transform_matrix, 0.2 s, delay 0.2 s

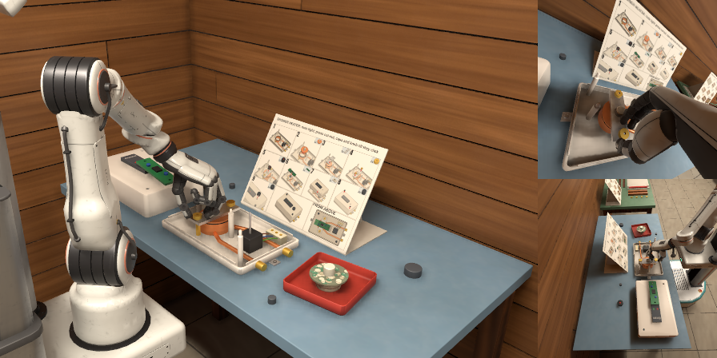R 437 177 77, -2 0 -100, 85 -53 -1, 32, tips 21 40 176, 34 93 178, 9 93 178, -14 57 93, -30 55 84. Base. Camera -384 -929 787, 64 65 -41, 72 -70 2
matrix: 0.526 0.850 -0.018 0.437 0.850 -0.526 -0.005 0.177 -0.013 -0.013 -1.000 0.077; gripper: 0.032; thumb: 0.021 0.040 0.176; index: 0.034 0.093 0.178; middle: 0.009 0.093 0.178; ring: -0.014 0.057 0.093; little: -0.030 0.055 0.084
base: 0.000 0.000 0.000

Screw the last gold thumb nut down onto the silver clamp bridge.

matrix: 0.000 1.000 -0.016 0.435 1.000 0.000 0.003 0.177 0.003 -0.016 -1.000 0.076; gripper: 0.019; thumb: 0.022 0.046 0.176; index: 0.034 0.084 0.178; middle: 0.009 0.085 0.178
